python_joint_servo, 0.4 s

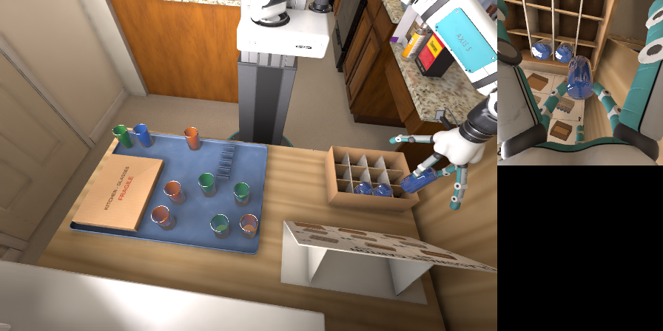R joints -45 62 51 0 66 -1, 568 510 1024, 0 -1 -100, 69 73 0, 158, tips 0 -118 127, 111 -36 129, 18 25 153, -69 95 129, -30 -9 153. Torso joints 806. Base. Camera 986 47 1552, -56 -6 -83, -14 99 2
arm.servo_j([-0.788, 1.084, 0.898, -0.004, 1.159, -0.025])
arm.gripper.move(0.158)
arm.move_thumb(0.000, -0.118, 0.127)
arm.move_index(0.111, -0.036, 0.129)
arm.move_middle(0.018, 0.025, 0.153)
arm.move_ring(-0.069, 0.095, 0.129)
arm.move_little(-0.030, -0.009, 0.153)
torso.move(0.806)
base.move(0.000, 0.000, 0.000)

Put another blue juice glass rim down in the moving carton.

arm.servo_j([-0.799, 1.163, 0.807, 0.000, 1.163, -0.018])
arm.move_index(0.111, -0.036, 0.130)
arm.move_middle(0.015, 0.022, 0.151)
arm.move_little(-0.025, -0.006, 0.151)
